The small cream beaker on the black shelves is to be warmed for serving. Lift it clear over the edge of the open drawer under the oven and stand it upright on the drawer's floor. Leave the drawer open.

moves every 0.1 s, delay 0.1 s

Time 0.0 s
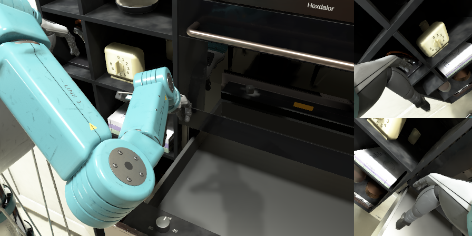C538 R496643422500600500547500589096t515488623i521606624m504606625e476589328 L416620472500600500454500411096t515512623i521394624m504394625e349618450

hold
R493498502502500503500t500506501i500494501m500494500
R482496504504500507500t500511501i500489501m500488500
R472494509507499510500t500511501i500488501m500488500
R466491515509499512500t500504500i500495500m500501500
R466488523511501513500t500513501i500493501m500497500
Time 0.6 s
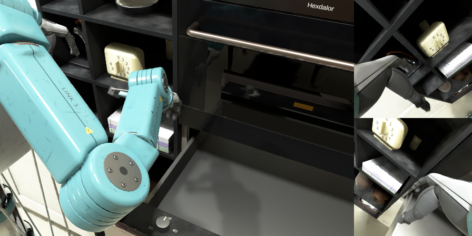C538 R487641425489599507546498589081t515499624i521594626m504595625e474590327 L416620472500600500454500411096t515512623i521394624m504394625e349618450

R470486531513503513500t500503500i500498500m500497500
R478485537513506511500t500503500i500497500m500495500
R487485541512509508500m500495500
R495487544511511506500t500514500i500493500m500496500
R502490545511513505500t500500499i500500499m500498500
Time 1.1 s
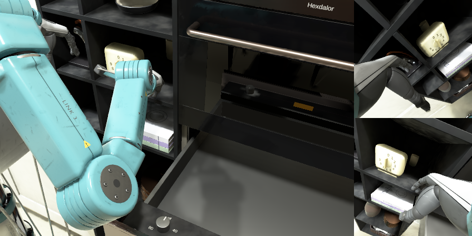C538 R475634444473591530556489582072t515504625i521590626m504592625e469602335 L416620472500600500454500411096t515512623i521394624m504394625e349618450

R509493545511515504500t500509500i500495500m500497500
R514496543511515503500t500493500i500504500m500501500
R519498541511515503500m500501500
R522500539512515502500m500501500
R522502536512514502500
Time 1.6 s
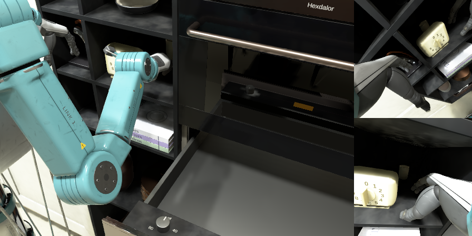C538 R482630468478581554576479562070t515505625i521590626m504591625e459618356 L416620472500600500454500411096t515512623i521394624m504394625e349618450

R520503534512512502500
R517503532512511503500
R514504531511510505500e488504528
R511504529511510506500e496501524
R510503528511509507500e499499521
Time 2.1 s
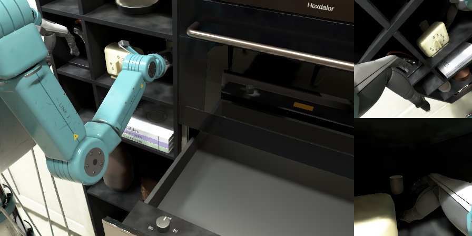C538 R491631487486567573588475540071t515504625i521590626m504590625e449623374 L416620472500600500454500411096t515512623i521394624m504394625e349618450

R507502524511507507500e499499519
R506501520509506506500e500498516
R504501513506504504500
hold
hold
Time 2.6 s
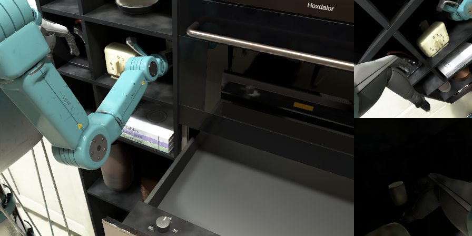C538 R494631497488553584594479527071t515504625i521590626m504590625e449622384 L416620472500600500454500411096t515512623i521394624m504394625e349618450

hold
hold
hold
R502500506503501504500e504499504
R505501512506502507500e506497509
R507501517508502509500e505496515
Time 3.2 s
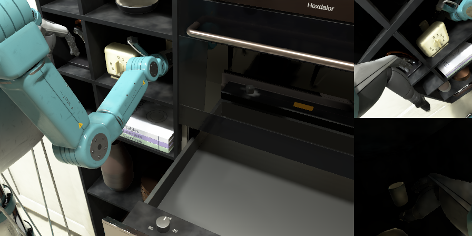C538 R494631499487550586595482525071t515504625i521590626m504590625e450622384 L416620472500600500454500411096t515512623i521394624m504394625e349618450

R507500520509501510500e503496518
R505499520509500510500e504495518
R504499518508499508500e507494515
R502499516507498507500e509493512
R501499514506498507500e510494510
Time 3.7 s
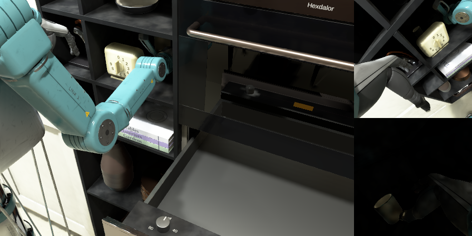C538 R497631509480534592597494523071t515504625i521590626m504590625e453619393 L416620472500600500454500411096t515512623i521394624m504394625e349618450

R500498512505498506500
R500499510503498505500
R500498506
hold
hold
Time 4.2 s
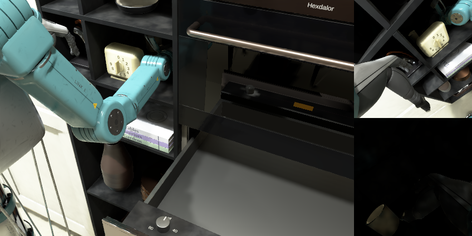C538 R497630514475526593597501526071t515504625i521590626m504590625e457617397 L416620472500600500454500411096t515512623i521394624m504394625e349618450

hold
R496499502503497499500
R492498504505494498500
R489498505505492498500
R487498507505491498500
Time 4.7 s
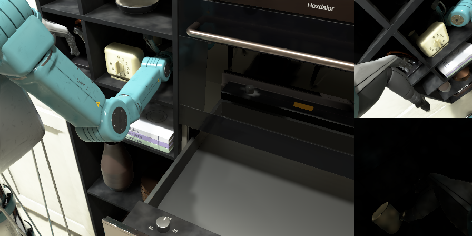C538 R494629515470523593595497531071t515504625i521590626m504590625e459616396 L416620472500600500454500411096t515512623i521394624m504394625e349618450

R486499510504490499500
R485500513503489500500
R484502517501488501500
R484504519499488502500
R486504519498489502500
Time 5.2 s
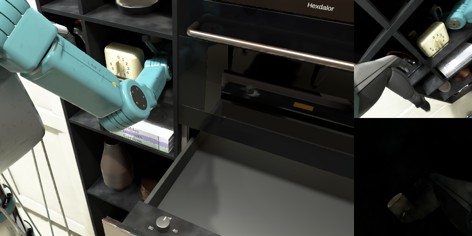C538 R485629522453518586587495549071t515504625i521590626m504590625e470609400 L416620472500600500454500411096t515512623i521394624m504394625e349618450

R488504518498490501500
R491502515498492501500
R494501510497494500500
R497501505
R499500501499499500500
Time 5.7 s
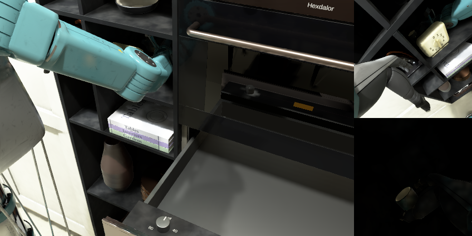C538 R480630529441520578579499561071t515504625i521590626m504590625e476597412 L416620472500600500454500411096t515512623i521394624m504394625e349618450

R499500500
hold
Rt500501500i500499500m500497500
Rt500503500i500496500m500495500
Rm500495500
Ri500496500m500495500
Rt500503500i500496500m500495500
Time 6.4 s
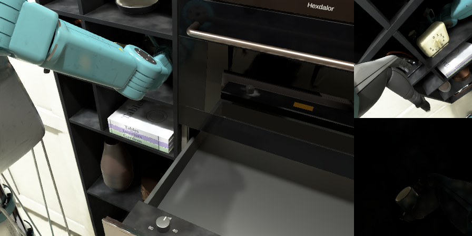C538 R480630529440520578579499561066t515506625i521587626m504586625e476596412 L416620472500600500454500411096t515512623i521394624m504394625e349618450

Ri500496500m500495500
Rt500503500i500496500m500495500
Rt500503500i500496500m500495500
Rt500503500i500495500m500495500
Rt500503500i500495500m500495500
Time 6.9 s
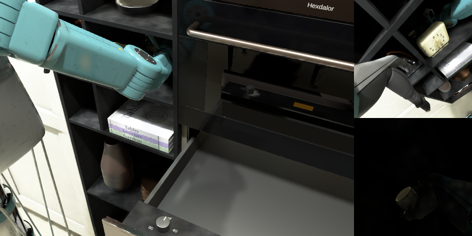C538 R480630529440520578579499561056t515509625i521582626m504579626e476596412 L416620472500600500454500411096t515512623i521394624m504394625e349618450

Rt500503500i500495500m500495500
Rt500499500i500494500m500500499
Ri500494500
Rt500503499i500498499m500498499
Rt500511499i500496499m500496500
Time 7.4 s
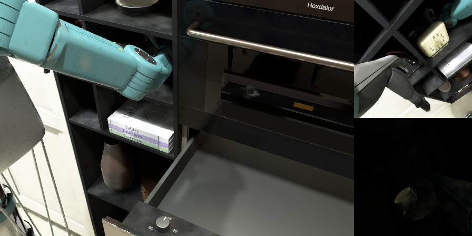C538 R480630529440520578579499561052t515509625i521575626m504576625e476596412 L416620472500600500454500411096t515512623i521394624m504394625e349618450

Rt501517498i500493498m500494499
R500499500i500492499
R499495499t501516499i500490499m500493499
R498490497
R499492497
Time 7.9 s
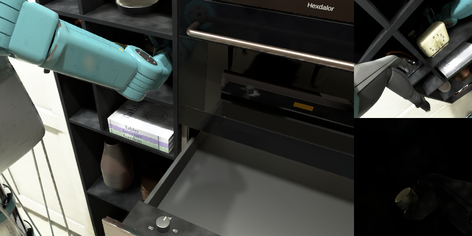C538 R480629529440520578579499561049t515511624i521575626m504575625e476596412 L416620472500600500454500411096t515512623i521394624m504394625e349618450

hold
R500500500
hold
hold
hold
Re504495501
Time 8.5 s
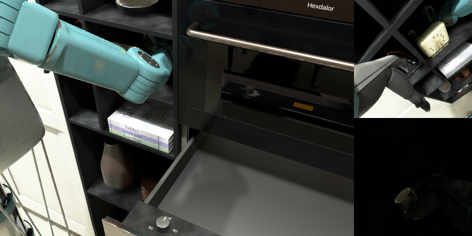C538 R480628528440520578579499561048t515511625i521574626m504574625e478596410 L416620472500600500454500411096t515512623i521394624m504394625e349618450

hold
Re506491503
Re506489504
Re506489504
Re506490504
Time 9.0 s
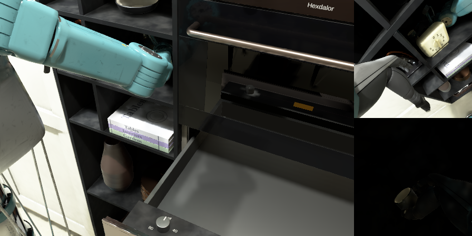C538 R480628529440520578579499561048t515511625i521574626m504574625e480593411 L416620472500600500454500411096t515512623i521394624m504394625e349618450

R501499500e506488505
R504499500e505490504
R508500499500503500500e503497499
R512501496500505500500e502506491
R513505489500507500500e501515482
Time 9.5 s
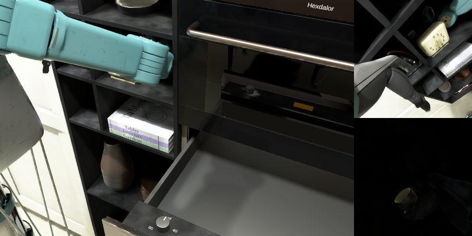C538 R479627528441520578580499560048t515511625i521574626m504574625e482589413 L416620472501600500454500411096t515512623i521394624m504394625e349618450

R515503483500509500500e501520475
R515499478500511500500e504517470
R513497475500511500500e507511470
R512497470501513500500e512504469
R513498462500516500500e515499466
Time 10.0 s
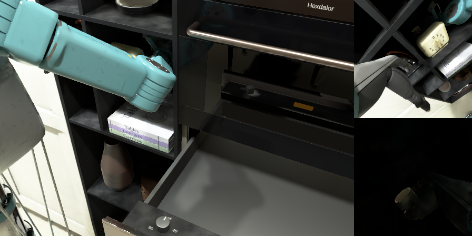C538 R486628520455520587589499546048t515511625i521574626m504574625e484596400 L416620472500600500454500411096t515512623i521394624m504394625e349618450

R511500457500519500500e512499466
R506501456500520500500
R500502456500520500500
R497501455500520500500
R495500452501518500500
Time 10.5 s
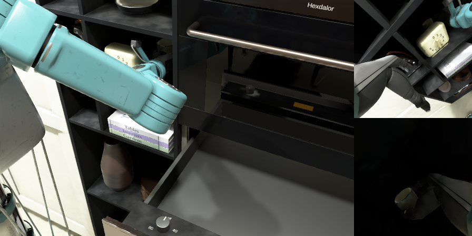C538 R492628498486520597599499515048t515511625i521574626m504574625e489597383 L416620472500600500454500411096t515512623i521394624m504394625e349618450

R492499450501516500500
R487499451501513500500
R482498456501508500500e498501478
R477498460
R474498462t502517498m500493498
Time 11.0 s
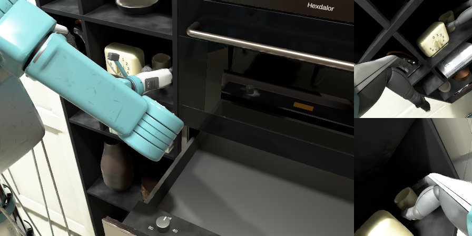C538 R487628473511521597599499489048t515511625i521574626m504574625e487599369 L416620472500600500454500411096t515512623i521394624m504394625e349618450

R474499461501498500500
R477499459501496500500
R489500456501495500500
R506501453501495500500
R523503454501496500500
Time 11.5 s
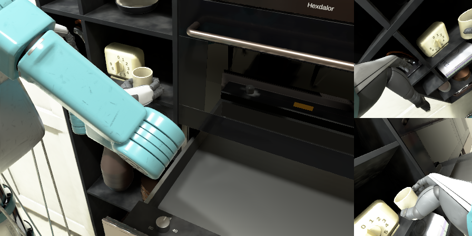C538 R476628451508521598600499492048t516511625i521574626m504574625e488595355 L416620472500600500454500411096t515512623i521394624m504394625e349618450

R535504458
R543506464500498500500
R546508468
R547510471
R547511472500500500500
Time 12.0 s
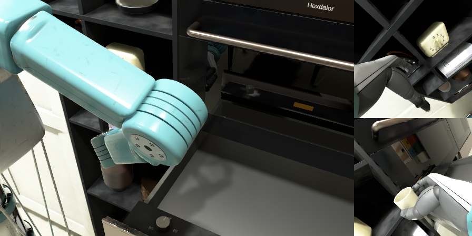C538 R494630430502520598600499498048t516511625i521574626m504574625e495574343 L416620472500600500454500411096t515512623i521394624m504394625e349618450

R548511474
R549512474
R549512475500501500500
R549512475500502500500
R549512476500504500500
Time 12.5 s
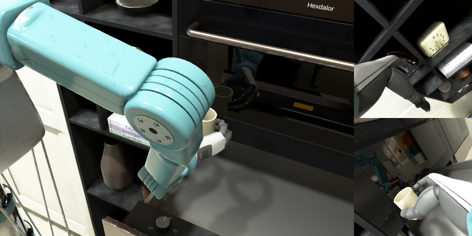C538 R520637416502520598600499498048t516511625i521574626m504574625e496566341 L416620472500600500454500411096t515512623i521394624m504394625e349618450

R549514476500507500500t500516499i499490498
R545515477500512500500e498514505
R537516480500517500500e498516507
R528515485500520500500
R519516489499521500500
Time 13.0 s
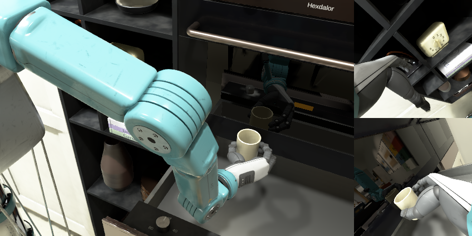C538 R544644403517520597598499483048t515510625i521574626m504574625e496572343 L416620472500600500454500411096t515512623i521394624m504394625e349618450

R513516494499521500500
R509516497500520500500
R507518499500519500500
R506520501500519500500
R505524503500519500500
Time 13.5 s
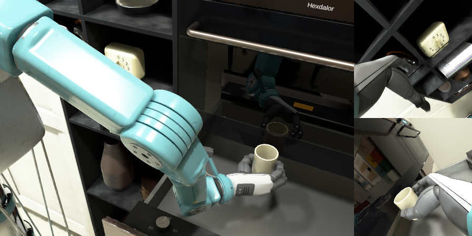C538 R553653399550520584586499449048t515510625i521574626m504574625e493583347 L416620472500600500454500411096t515512623i521394624m504394625e349618450

R505527503500519500500
R503530503500518500500
R501531502500516500500
R499528501500513500500
R499523500500510500500
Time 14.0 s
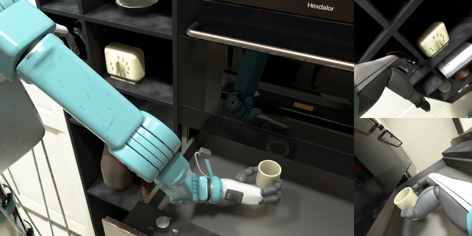C538 R556667400575519564565499424048t515510625i521574626m504574625e484601359 L416620472500600500454500411096t515512623i521394624m504394625e349618450

R499515500500506500500
R499507500500503501500
hold
hold
hold
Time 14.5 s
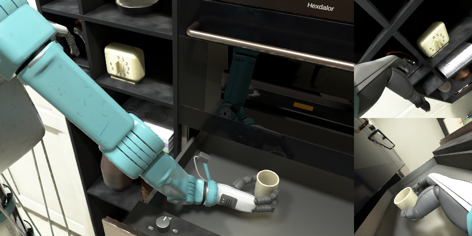C538 R556674399581520556557499418048t515510625i521574626m504574625e478608367 L416620472500600500454500411096t515512623i521394624m504394625e349618450

R500501500
R500503500
R500505500
R500506501
R500506501
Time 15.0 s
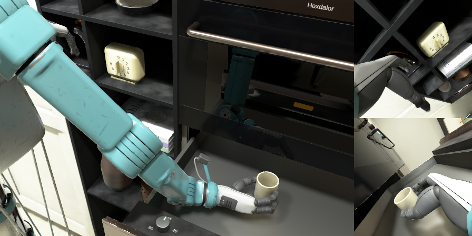C538 R556676399581520556557499418048t515510625i521574626m504574625e477609368 L416620472500600500454500411096t515512623i521394624m504394625e349618450

R500506500
R500506499
R500499500
hold
R500499500
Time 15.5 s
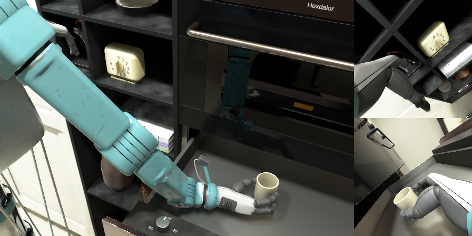C538 R556677400581520556557499418048t516510625i521574625m504573625e475610371 L416620472500600500454500411096t515512623i521394624m504394625e349618450

hold
hold
hold
Rt500510499i500495499m501496499
R500500499t500502500i500499500m500499500
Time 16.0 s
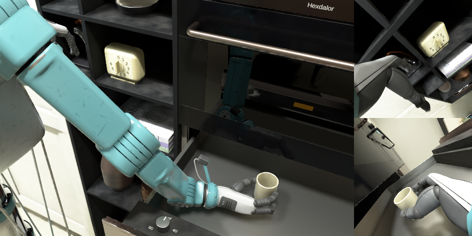C538 R556677400581520556557499418048t516510625i521574625m504574625e476610370 L416620472500600500454500411096t515512623i521394624m504394625e349618450

Rt500499500i500501500m500501500
Rt500499500i500502500m500502500
Rt500498500i500502500m500502500
Rt500498500i500503500m500503500
Rt500494500i500510500m500510500
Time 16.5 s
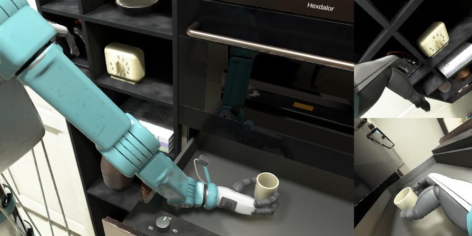C538 R556677399581520556557499418053t515508625i521576626m504576625e476610370 L416620472500600500454500411096t515512623i521394624m504394625e349618450

Rt500490500i500516500m500516500
Ri500514500m500515500
Rt500496500m500509500
Rt500501500
hold
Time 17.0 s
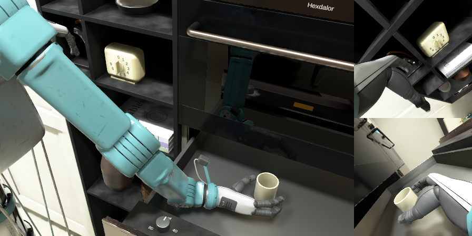C538 R556677399581520556557499418078t515500625i521593626m504593625e476610370 L416620472500600500454500411096t515512623i521394624m504394625e349618450

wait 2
R499497500
R496487499
R494475496
R494465493
R495460492
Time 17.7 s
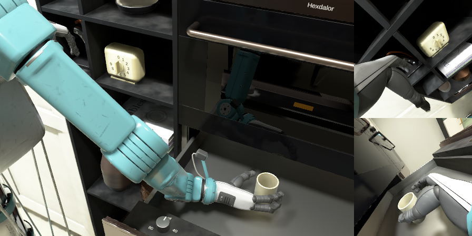C538 R554669398581520555557499418078t515500625i521593626m504593625e480605363 L416620472500600500454500411096t515512623i521394624m504394625e349618450

R496458491e522464472
R497460490
R499467490
R500476493
R500488496
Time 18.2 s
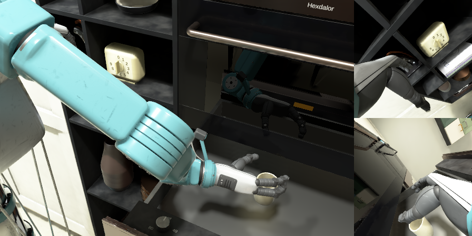C538 R553650393581520555557499418078t515500625i521593626m504593625e490588348 L416620472500600500454500411096t515512623i521394624m504394625e349618450

hold
R500500500
hold
hold
hold
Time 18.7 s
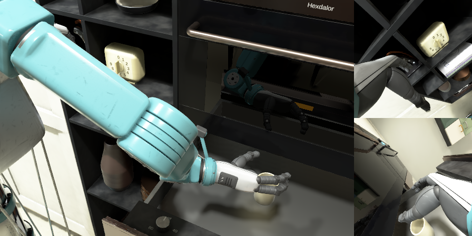C538 R553648393581520556557499418078t515500625i521593626m504593625e491585347 L416620472500600500454500411096t515512623i521394624m504394625e349618450

hold
hold
hold
hold
hold
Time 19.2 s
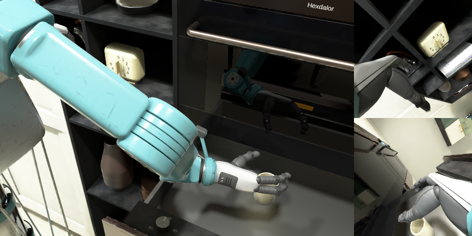C538 R553648393581520556557499418078t515500625i521593626m504593625e491585347 L416620472500600500454500411096t515512623i521394624m504394625e349618450

done
